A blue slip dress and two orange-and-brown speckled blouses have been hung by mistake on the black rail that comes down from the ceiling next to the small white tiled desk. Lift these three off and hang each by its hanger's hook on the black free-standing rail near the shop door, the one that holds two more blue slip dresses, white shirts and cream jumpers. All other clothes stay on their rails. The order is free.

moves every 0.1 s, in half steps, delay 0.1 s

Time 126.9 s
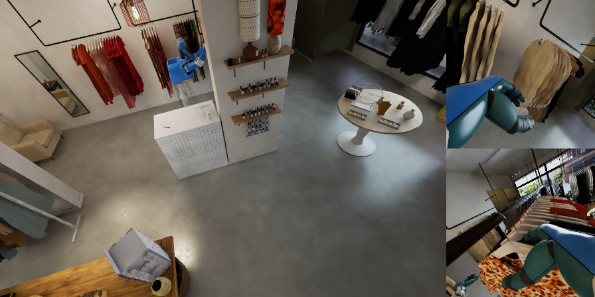C549 R446739968476542587596500527075t515502624i521592626m504591625e385773876 L426812999587542525527500404037t515479624i522427626m504427625e330844999

hold
hold
R498496499
hold
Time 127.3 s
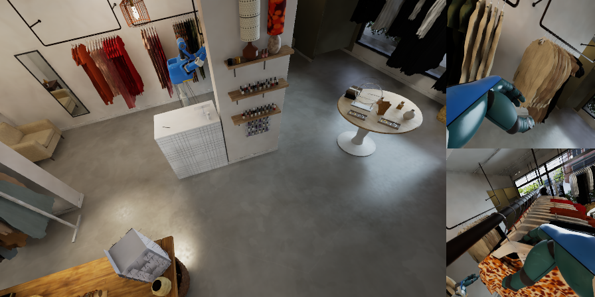C549 R446739967476542587596500527075t515502624i521592626m505592625e385773876 L426812999587542525527500404037t515479624i522427626m504427625e330844999

hold
Rm499500500
Rt500505500i500496500m499495500
hold
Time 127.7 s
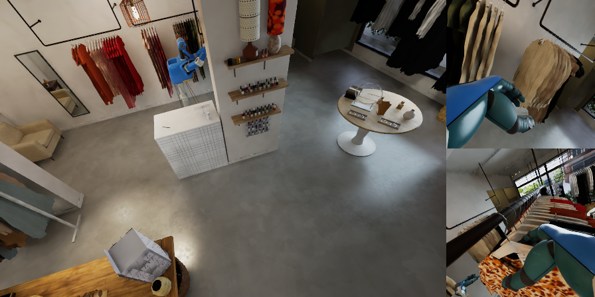C549 R446739967476542587596500527075t515502624i521592626m504592625e385773876 L426812999587542525527500404037t515479624i522427626m504427625e330844999

Rt500505500i500496500m500495500
Rt500504500i500496500m500495500
Rt500504500i500496500m500495500
Rt500504500i500496500m500495500
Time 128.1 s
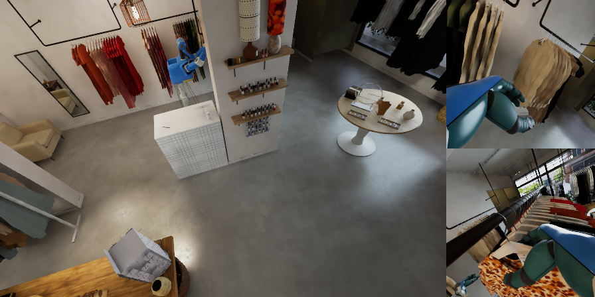C549 R446739968476542587596500527064t515507624i521587626m504586625e385773876 L426812999587542525527500404037t515479624i522427626m504427625e330844999

Rt500504500i500496500m501500500
Rt500504500i500496500m500501500
Rt500504500i500495500
Rt500504500i500495500
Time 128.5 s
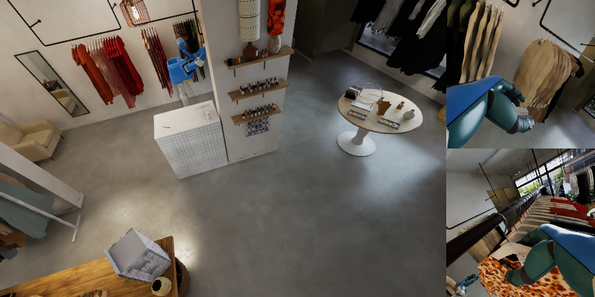C549 R446739967476542587596500527056t515512624i521582626m504584625e385773876 L426812999587542525527500404037t515479624i522427626m504427625e330844999

Rt500504500i500501500
Rt500504500i500502500
Rt500504500
Rt500504500
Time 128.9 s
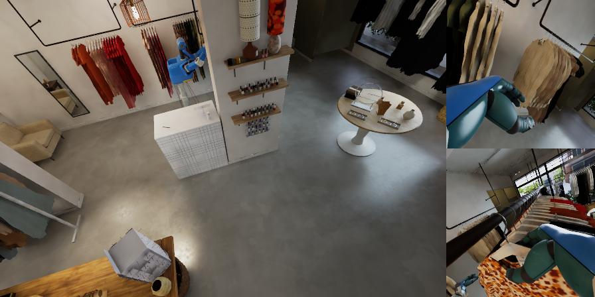C549 R446739968476542587596500527050t515517624i521581626m504584625e385773876 L426812999587542525527500404037t515479624i522427626m504427625e330844999

hold
Rt500503500
Rt500503500
Rt500503500
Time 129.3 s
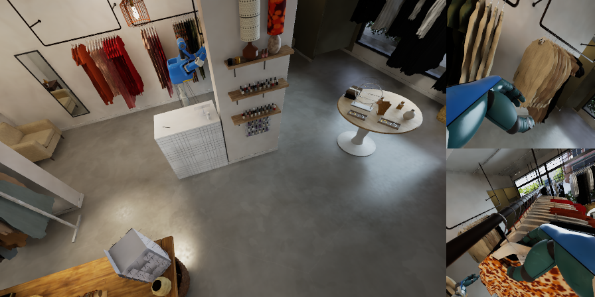C549 R446739967476542587596500527047t515521624i521582626m504584625e385773876 L426812999587542525527500404037t515479624i522427626m504427625e330844999

Rt500503500
Rt500503500
Rt500503500
Rt500503500
Rt499503500
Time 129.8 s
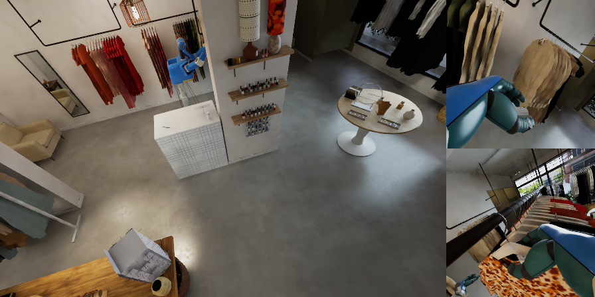C549 R446739967476542587596500527043t516525624i521582626m504584625e385773876 L426812999587542525527500404037t515479624i522427626m504427625e330844999

Rt499503500
Rt500503500
Rt500503500
Rt500503500
Rt500503500
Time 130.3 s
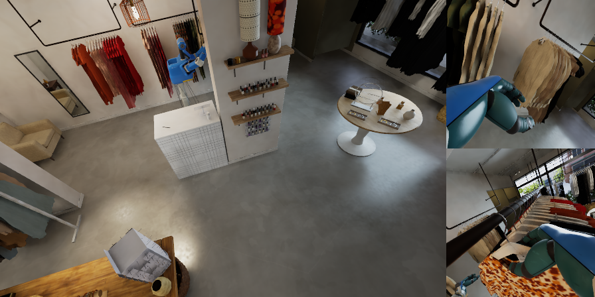C549 R446739967476542587596500527039t515529624i521582626m504584625e385773876 L426812999587542525527500404037t515479624i522427626m504427625e330844999

hold
Rt500502500
Rt500503500
hold
Rt500503500
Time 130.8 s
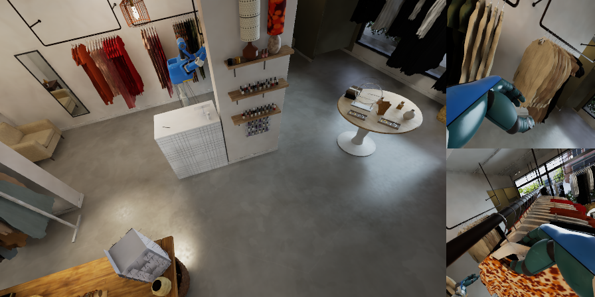C549 R446739967476542587596500527035t515534624i521582626m504584625e385773876 L426812999587542525527500404037t515479624i522427626m504427625e330844999

Rt500503500
hold
Rt500503500
Rt500503500
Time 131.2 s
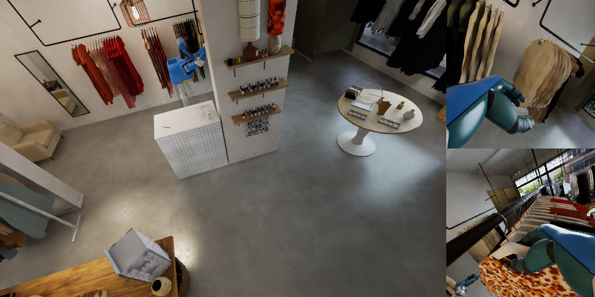C549 R446739967476542587596500527031t516537625i521582626m504584625e385773876 L426812999587542525527500404037t515479624i522427626m504427625e330844999

Rt500503500
Rt499503500
Rt499503500
Ri500499500m500499500
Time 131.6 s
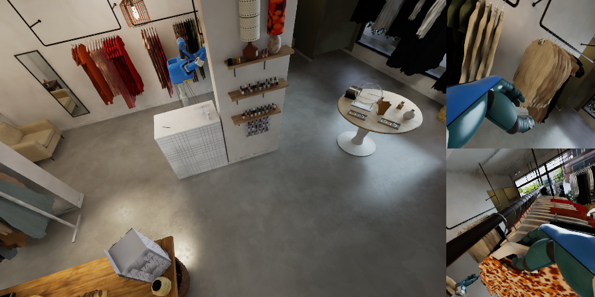C549 R446739967476542587596500527028t515540625i521582626m504584625e385773876 L426812999587542525527500404037t515479624i522427626m504427625e330844999

Rt501508497i500493499m500495500
Rt502519491i500484498m500491499
Rt504529484i499477495m500488497
Rt504525485i499480495m500490498
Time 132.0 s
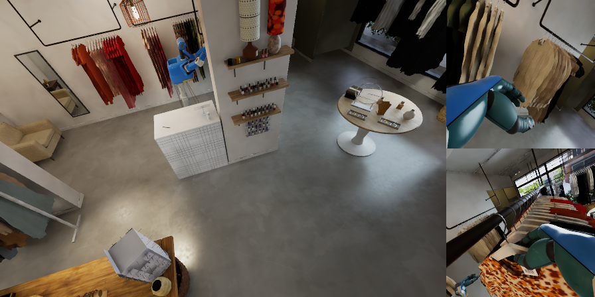C549 R446739968476542587596500527010t516551621i521575625m504576624e385773876 L426812999587542525527500404037t515479624i522427626m504427625e330844999

Ri499479495m500492499
Rt504521488
Rt504521488i500479495m501492498
Rt504522488i500478495m501491498
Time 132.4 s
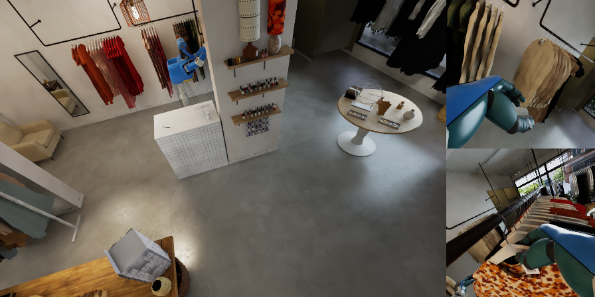C549 R446739967476542587596500527007t515552620i521574625m504576625e385773876 L426812999587542525527500404037t515479624i522427626m504427625e330844999

Ri500478494
hold
hold
hold
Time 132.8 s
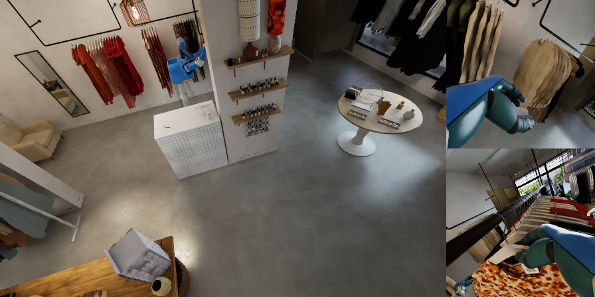C549 R446739968476542587596500527007t515553621i522574625m505576625e385773876 L426812999587542525527500404037t515479624i522427626m504427625e330844999

R493496498
R491496499
hold
hold
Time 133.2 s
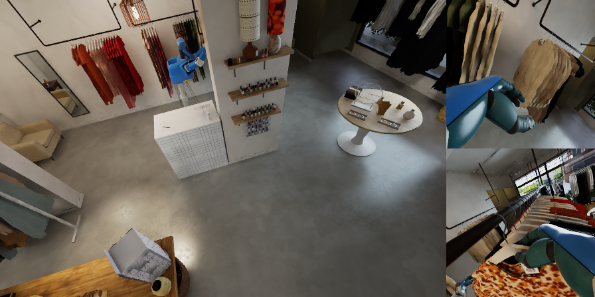C549 R445739968475542587596500527007t515553621i522574625m505576625e385773875 L426812999587542525527500404037t515479624i522427626m504427625e330844999

hold
R496490499
R496482499499502498500
R494474502t505522487m499490497
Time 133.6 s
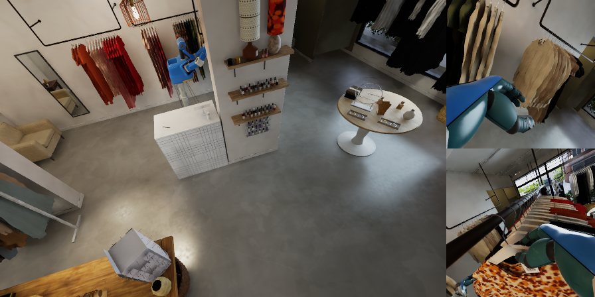C549 R445738967476542587596500527007t515552621i522574625m505576625e385772876 L426812999587542525527500404037t515479624i522427626m504427625e330844999

R494472500
R496472493
R498472488
R500474485
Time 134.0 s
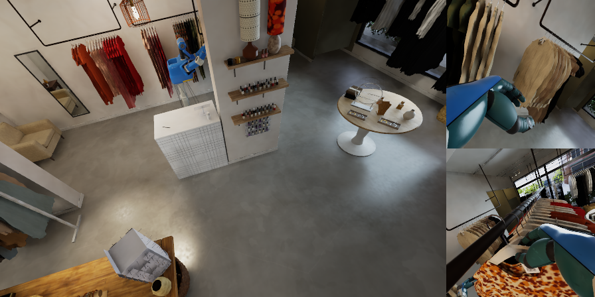C549 R445733967477542587597500526007t515552621i522574625m504576625e385770878 L426812999587542525527500404037t515479624i522427626m504427625e330844999

R501474483
R500476481
R500476479
R502482472
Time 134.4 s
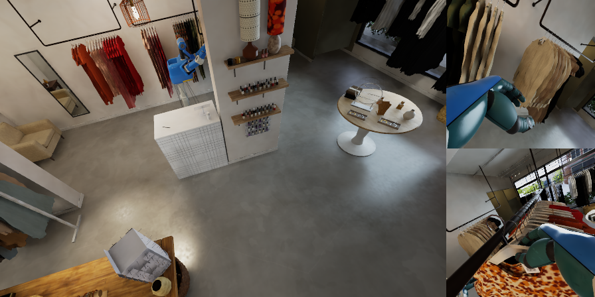C549 R447728963476542587597500526007t515552621i522574625m504576625e385768880 L426812999587542525527500404037t515479624i522427626m504427625e330844999

R504488465t506522488
R507498460
R505508461
R504528472
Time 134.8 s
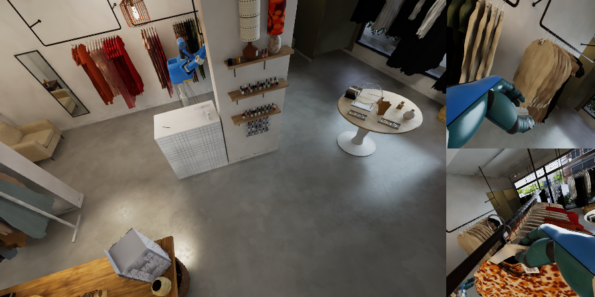C549 R449728956477542587597500526008t515552621i522574625m504576625e385769879 L426812999587542525527500404037t515479624i522427626m504427625e330844999

R500548485
R500566494
R497574497e483532459
R494580500
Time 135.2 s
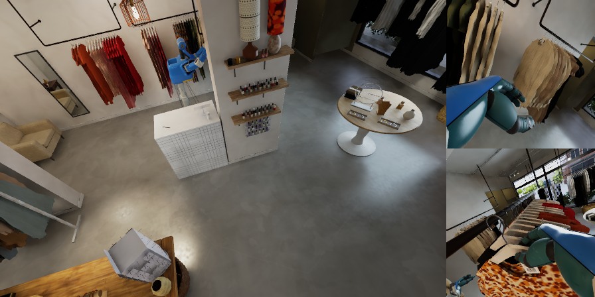C549 R449742954477542588597500526008t515552621i522574625m504575625e382776871 L426812999587542525527500404037t515479624i522427626m504427625e330844999

R492578507
R482562529
R472546551
R465536569
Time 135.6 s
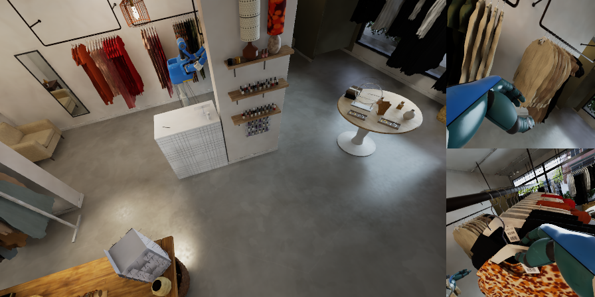C549 R447756959477542588597500526008t515552621i522574625m504575625e379781865 L426812999587542525527501404037t515479624i522427626m504427625e330844999

R460530575
R464522567
R472516551
R483508526e504492507
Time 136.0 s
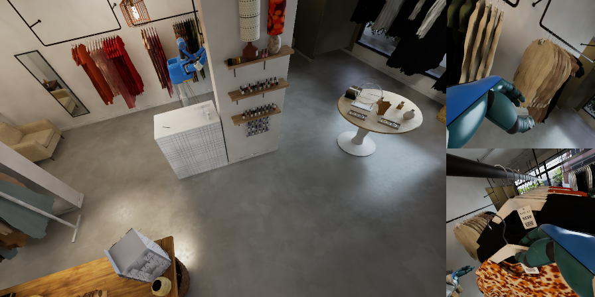C549 R441762972477542587597500526008t516552621i522574625m504575625e380781866 L426812999587542525527500404037t515479624i522427626m504427625e330844999

R492500507
hold
R496496495
hold
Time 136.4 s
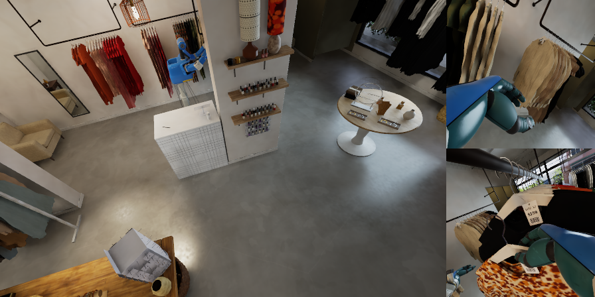C549 R440763974477542587597500526008t516552621i522574625m504575625e380780866 L426812999587542525527500404037t515479624i522427626m504427625e330844999

hold
hold
R498496501
hold
